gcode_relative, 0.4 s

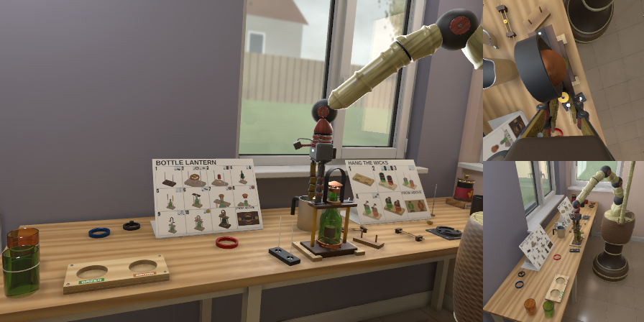R 413 479 205, 0 0 -100, -97 26 0, 23. Base. Camera -541 1095 486, 93 -33 -16, -33 -94 6

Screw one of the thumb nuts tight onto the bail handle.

G91 G1 X0.1 Y0.3 Z0.3 A-0.1 B-0.2 C39.0 S38.0
